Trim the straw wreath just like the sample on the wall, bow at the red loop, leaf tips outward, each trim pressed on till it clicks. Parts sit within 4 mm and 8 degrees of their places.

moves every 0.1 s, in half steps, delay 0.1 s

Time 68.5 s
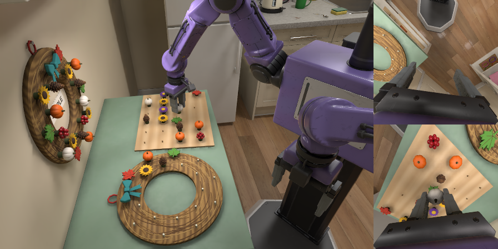C540 R485655460500600501439501421037e526535426 L558621331500600500568500426094e631551293

R511500363
R512502362497496501500
R512506362
R512510362498496499500
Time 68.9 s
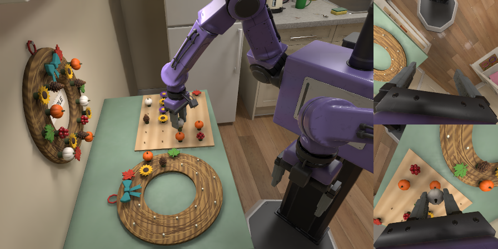C540 R486655435500600501441501419037e535535412 L558621331500600500568500426094e631552293

R512510366
R510508377498496499500e529512461
R509506396e517504484
R506502433e504496502
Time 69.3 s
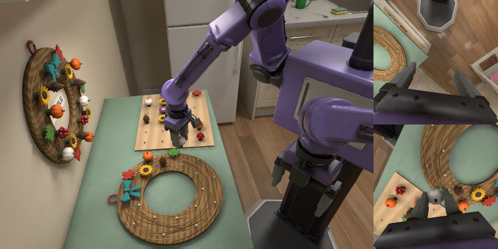C540 R488657411500600501443501418037e542538401 L557621331500600500568500426094e631552293

Re494494511
R500500491
hold
hold
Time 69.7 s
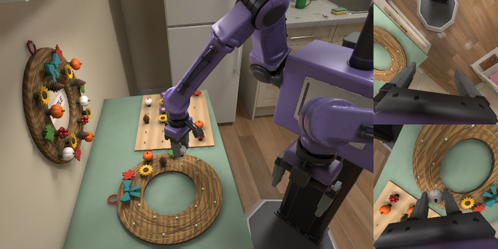C540 R489657403500600500443500418037e542537402 L558621331500600500568500426094e631551293

hold
hold
hold
R499534502
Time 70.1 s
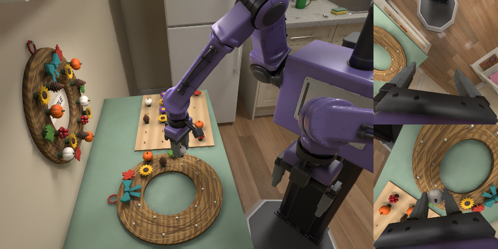C540 R489657403500600500443500418037e542537402 L558621331500600500568500426094e631551293

R499566502497500501500
R500576500
R498558499
R498540499
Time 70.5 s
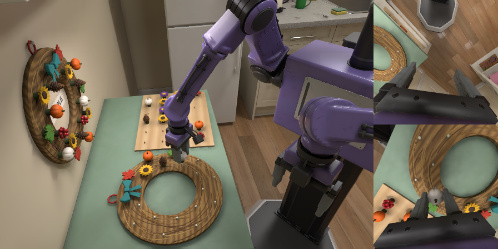C540 R489666403500600499443500418037e534541402 L558621331500600500568500426094e631551293

R502530501
R502520501
hold
R500512500
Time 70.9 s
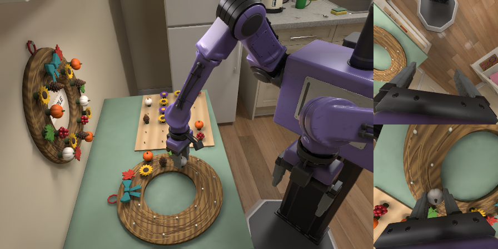C540 R489671403499600499443498418038e530543402 L558621331500600500568500426094e631551293

hold
hold
R500504500
R500496500
hold
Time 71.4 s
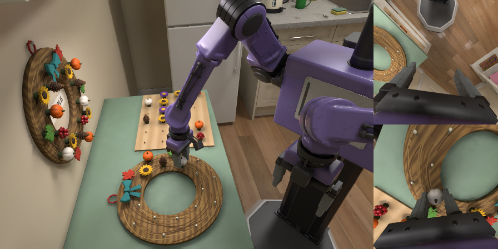C540 R488671403499600499443499418037e530543402 L558621331500600500568500426094e631551293

hold
hold
hold
R500496500
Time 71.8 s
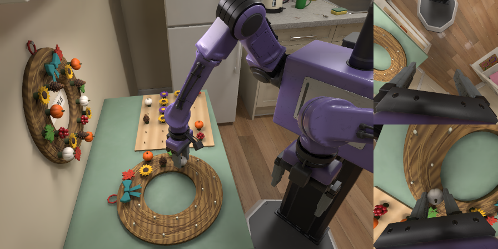C540 R488671403499600499443499418037e530543402 L557621331500600500568500426094e631551293

hold
hold
hold
R500500500500500500514
R500502500
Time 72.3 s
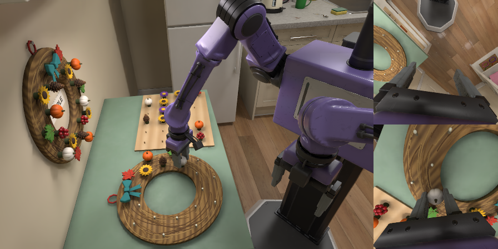C540 R488671403500600499443499418040e531543402 L557621331500600500568500426094e631551293

hold
R502502501
hold
hold
hold
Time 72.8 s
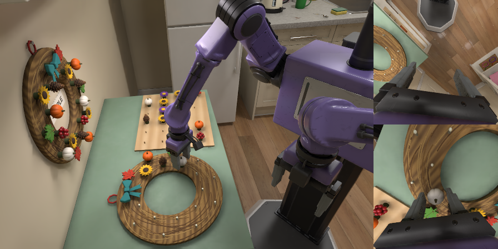C540 R488671403500600499443499418051e530543402 L558621331500600500568500426094e631551293

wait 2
R496460512
R490424528500500500506
R478418563
R469446597
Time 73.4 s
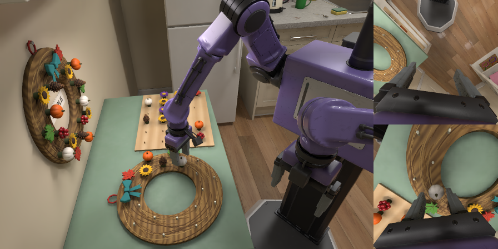C540 R488665405500600499443499418057e534540403 L557621331500600500568500426094e631551293

R459476621
R453494629501500498500
R455500630e450506557
R456502631503500499500
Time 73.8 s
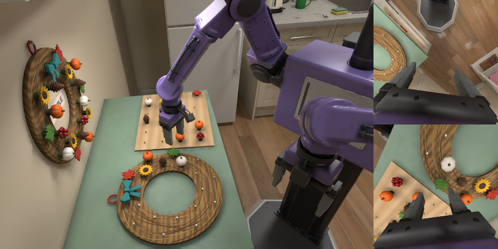C540 R481658424500600498443498418057e531536415 L558621331500600500568500426094e631551293

R457506629
R457514629
R455522630
R455526628
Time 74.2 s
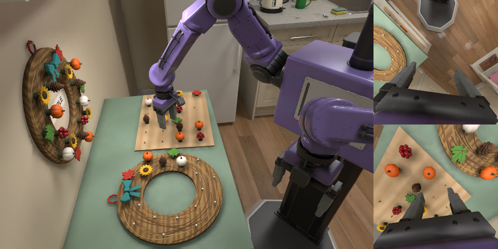C540 R474659447500600499443499418057e521538426 L558621331500600500568500426094e631552293

R460522619
R468514600504500502500
R479506566
hold
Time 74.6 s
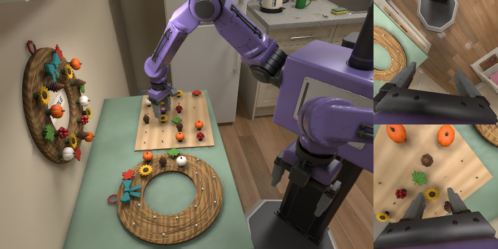C540 R467663469501600499443499418057e513544440 L557621331500600500568500426094e631552293

R496500507
hold
hold
hold
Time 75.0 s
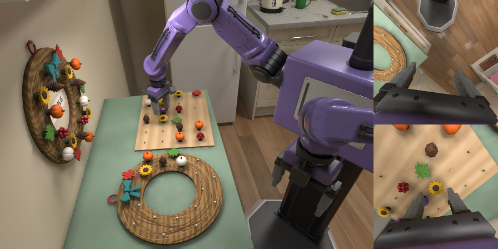C540 R466663472500600500443500418057e512545441 L558621331500600500568500426094e631551293

hold
R500528500
R500552500
R500566500
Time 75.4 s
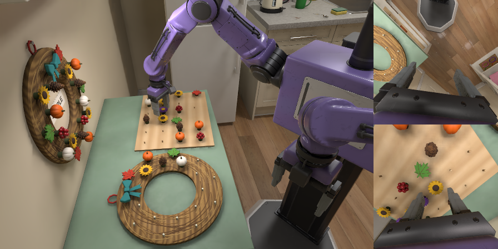C540 R465664472500600500443500418057e511546442 L558621331500600500568500426094e631551293

R500558500
R500540500500500500500
R500522500
R500510500
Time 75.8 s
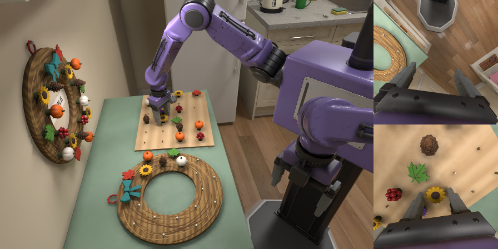C540 R465675473500600500443500418057e506552445 L557621331500600500568500426094e631551293

hold
hold
hold
hold
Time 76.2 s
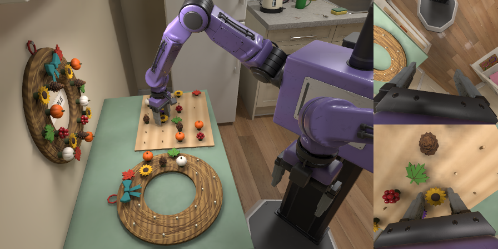C540 R465676473500600500443500418057e506553445 L557621331500600500568500426094e631551293

R503498499500500500460
R503496499500500500460
R500498500500500500460
R500498500500500500490
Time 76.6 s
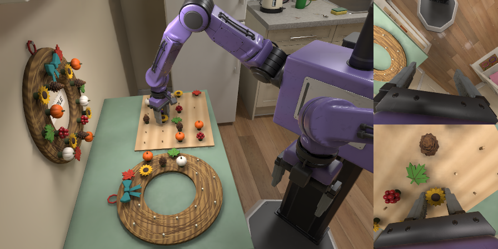C540 R465676472500600500443500418045e506553445 L558621331500600500568500426094e631551293

R500500500500500500490
R500500500500500500490
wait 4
R501462498
R503426495
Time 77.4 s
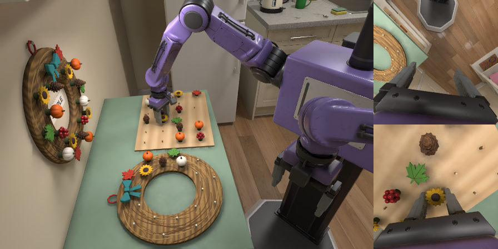C540 R465676473500600500443500418045e506553445 L557621331500600500568500426094e631551293

R509398473500494500500
R521402448500488500500e561438444
R531430415501480498500
R541464391501476498500
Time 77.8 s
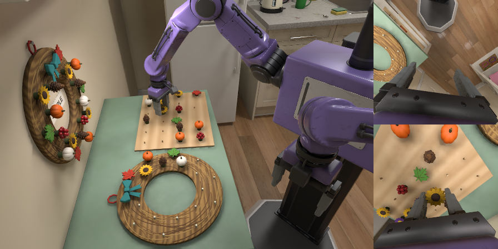C540 R467659467499600500447500415045e514543439 L558621331500600500568500426094e631551293

R549490377499474497500
R556500376498474499500
R562502377498474499500
R569502381498472499500
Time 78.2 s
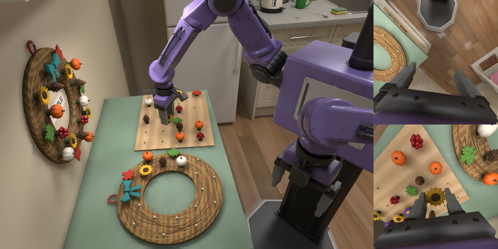C540 R476657445500600501461500408045e524536427 L557621331500600500568500426094e631552293

R575504383499472497500
R579508388498472499500
R584510391498474499500
R588510397498474499500
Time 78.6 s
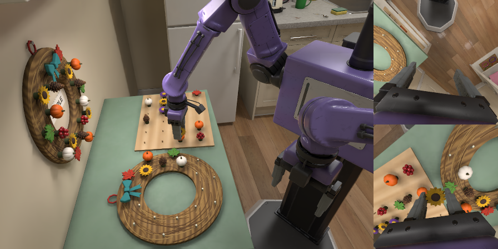C540 R489657424500600501478501402045e534533418 L558621331500600500568500426094e631552293

R579506415498478499500
R564504434499482497500
R539502460
hold
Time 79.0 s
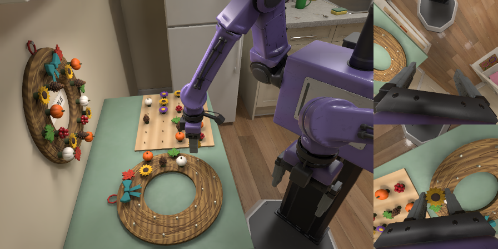C540 R502658409500600501491501400045e544531412 L558621331500600500568500426094e631552293

R505502494498498499500
hold
hold
hold
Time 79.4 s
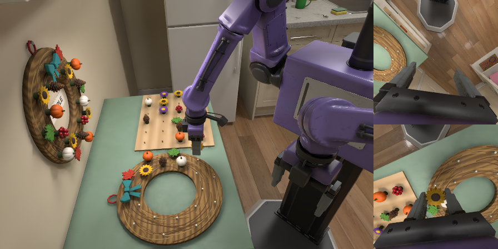C540 R503659408500600500492500400045e545531412 L557621331500600500568500426094e631552293

hold
hold
R502534501
R504566502497500501500
R502574501
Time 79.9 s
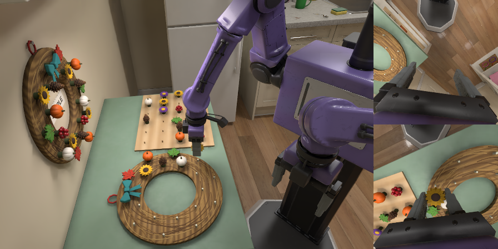C540 R503662408500600500492500400045e543531412 L558621331500600500568500426094e631552293

R497558501
R500540500
R503530499
R503522499
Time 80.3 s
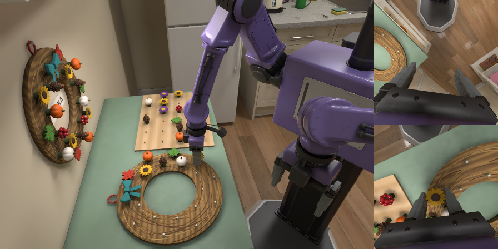C540 R503672408500600499492499400045e531537412 L558621331500600500568500426094e631552293

hold
R500510500
hold
hold
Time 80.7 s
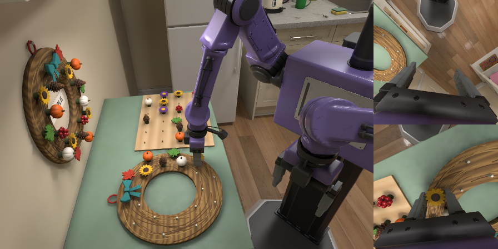C540 R503673408499600500492500400045e529538411 L558621331500600500568500426094e631552293

hold
R500502500
R500496500
R500494500
hold
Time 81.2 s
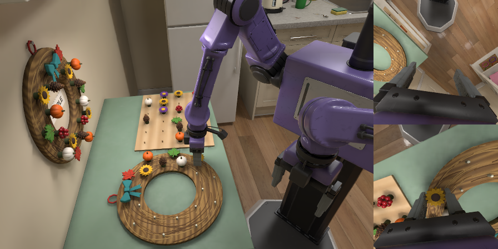C540 R503673408499600500492500400045e529538411 L557621331500600500568500426094e631552293

hold
hold
hold
R501500498
R501502498498500499514
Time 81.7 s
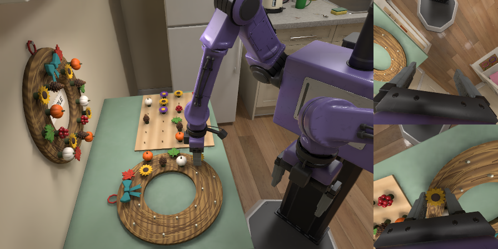C540 R503673408500600500492500400045e530538411 L557621331500600500568500426094e631552293

R501502498498500499513
hold
hold
hold
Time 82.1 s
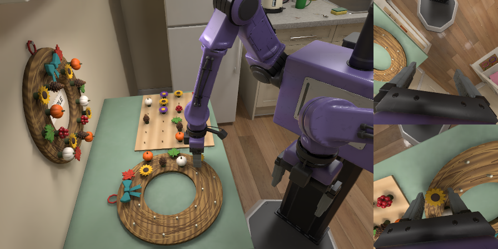C540 R503673408500600499492499400058e529538412 L558621331500600500568500426094e631552293

hold
R499470502
R496442507e562466499
R479422527e570460512
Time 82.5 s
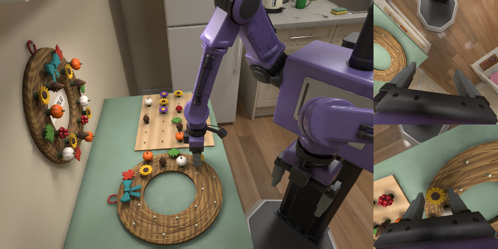C540 R503670408500600499492499400058e530537412 L557621331500600500568500426094e631552293

R460424554500500500489e550468526
R441446582e505482543
R430474603
R431494615
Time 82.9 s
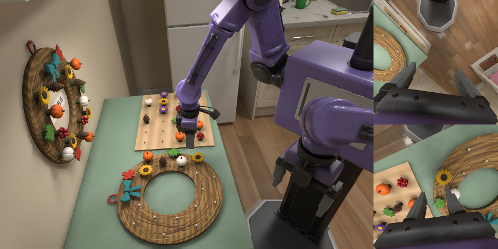C540 R496658418500600498492498400047e539531416 L558621331500600500568500426094e631552293

R434500621
R446500625
R455500628
R467500632504500502500
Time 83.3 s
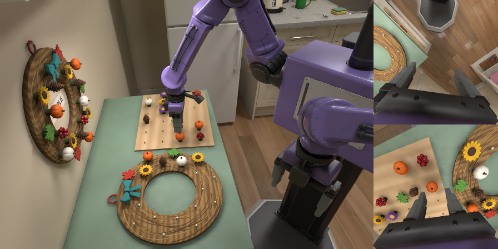C540 R485658440500600498492498400047e530532428 L557621331500600500568500426094e631552293

R474502635
R483508636
R492516636
R504524635503500499500e471526564
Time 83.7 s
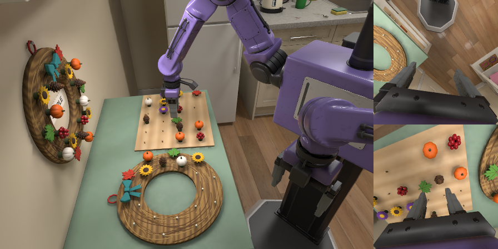C540 R481658464500600499492499400047e525534442 L557621331500600500568500426094e631552293

R511526630e468532549
R514522611e470530532
R512514585e476522519
R507506551e483514507
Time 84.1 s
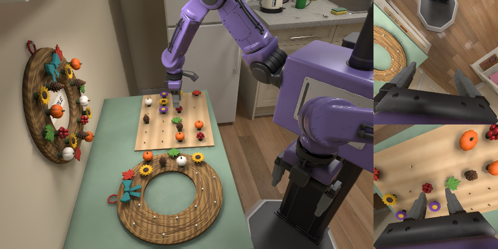C540 R483663486500600499492499400047e520539452 L557621331500600500568500426094e631552293

R503502524e488508496
hold
hold
hold
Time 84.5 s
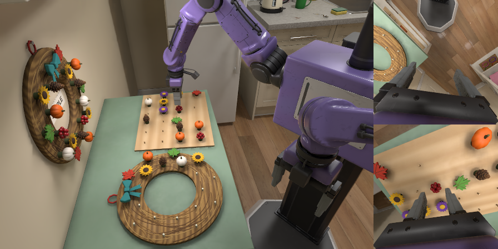C540 R483663490500600500492500400047e518541453 L558621331500600500568500426094e631551293

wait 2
R500526500
R500552500
R500566500
R498558499
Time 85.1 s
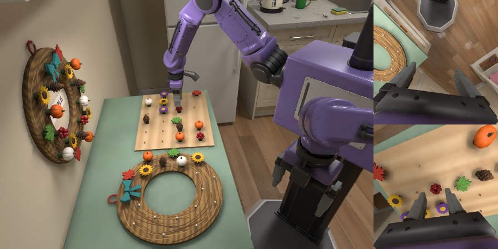C540 R483667490500600500492500400047e516544455 L558621331500600500568500426094e631551293

R500540500
R501524498502500501500
hold
hold
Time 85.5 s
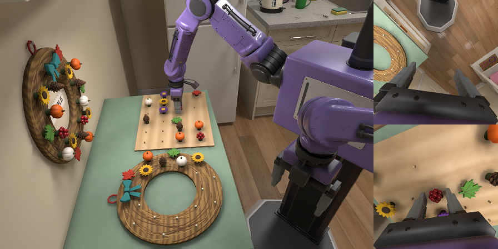C540 R483676490500600500492500400047e512549458 L557621331500600500568500426094e631551293

R500500500
hold
hold
R500498500500500500460
R500498500500500500460
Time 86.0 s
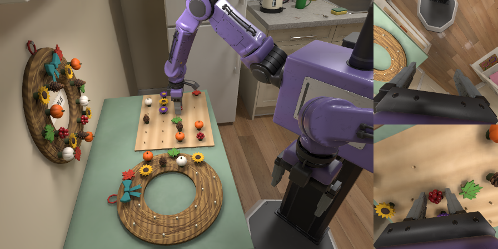C540 R483676490500600500492500400046e512549458 L557621331500600500568500426094e631551293

R500498500500500500467
hold
hold
R500460500
R499424493
